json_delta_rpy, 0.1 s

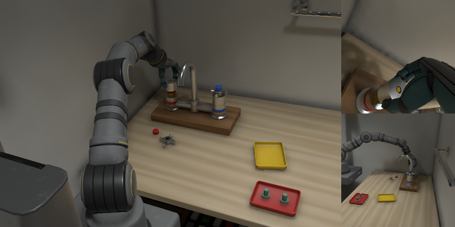R 662 152 133, 0 -2 -100, 93 -37 0, 36, tips 13 14 104, 17 62 105, 3 63 105. Base. Camera -385 -404 763, 74 40 -54, 43 -90 -8

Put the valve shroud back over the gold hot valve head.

{"arm": {"position": {"x": 0.3, "y": -0.2, "z": -4.7}, "grip": 0.27, "thumb": {"thumb_x": 0.0, "thumb_y": -1.0, "thumb_z": 0.0}}}
